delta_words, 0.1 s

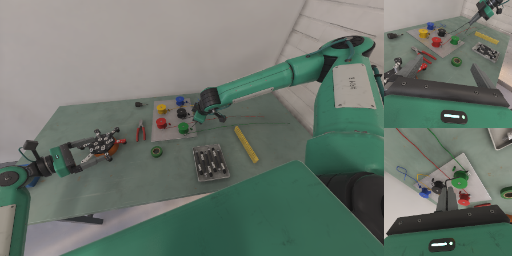R 27 483 475, -21 88 43, -37 34 -87, 2. L -388 453 268, 69 30 66, 70 -1 -72, 110. Base. Head -20 50. Camera 642, 0 77 64, 100 0 0

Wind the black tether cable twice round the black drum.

R right 55 up 1 away 42 tipaway 3 tipright 4 close 2 L right 0 tipaway 0 E501500
